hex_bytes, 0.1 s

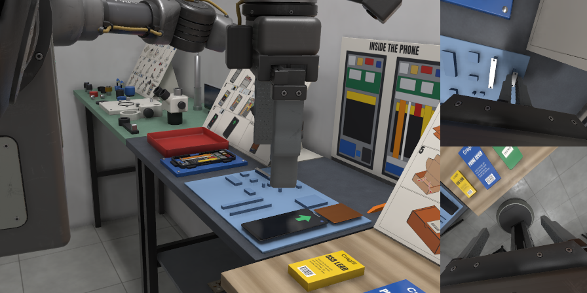R 50 126 389, 0 100 0, 4 0 -100, 110. L 152 381 1037, 0 100 0, 89 0 46, 10. Base. Camera 1188, 0 30 95, 100 -1 0

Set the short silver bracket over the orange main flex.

8008008008008008000008127E17CD800800800EB0800800800
